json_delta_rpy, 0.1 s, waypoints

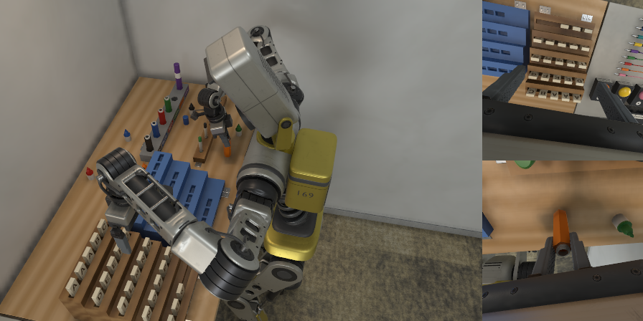R 256 -244 80, -26 -7 -96, 24 -97 0, 23. L 290 342 361, 0 0 -100, 0 100 0, 110. Base. Camera -73 776 1159, 17 -65 -74, -97 -26 0

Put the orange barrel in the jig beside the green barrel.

{"right": {"position": {"x": 4.4, "y": -2.4, "z": 9.9}, "rotation": {"roll": -0.1, "pitch": -0.4, "yaw": -0.1}, "grip": 0.12}, "left": {"position": {"x": 0.0, "y": 0.0, "z": -0.1}}, "base": {"forward": 0.2, "left": 0.0, "turn_left": 0.0}}
